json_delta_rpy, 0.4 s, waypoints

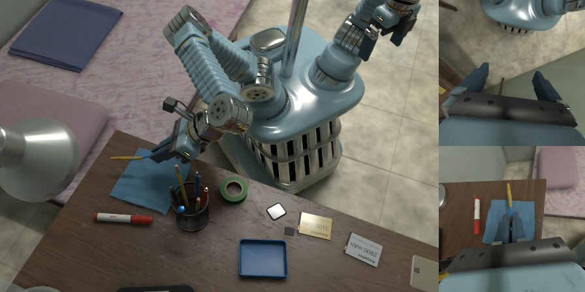R 262 -623 79, -35 -65 -67, -82 56 -12, 9. L 312 -26 176, 0 0 -100, 0 100 0, 94. Camera 754 -735 878, -47 26 -84, 50 87 0

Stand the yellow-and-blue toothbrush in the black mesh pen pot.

{"right": {"position": {"x": 20.7, "y": 25.0, "z": 91.2}, "rotation": {"roll": 11.0, "pitch": -21.1, "yaw": -13.5}, "grip": 0.08}, "left": {"position": {"x": 0.0, "y": 0.0, "z": 0.1}, "rotation": {"roll": -0.1, "pitch": -0.1, "yaw": 0.0}}}
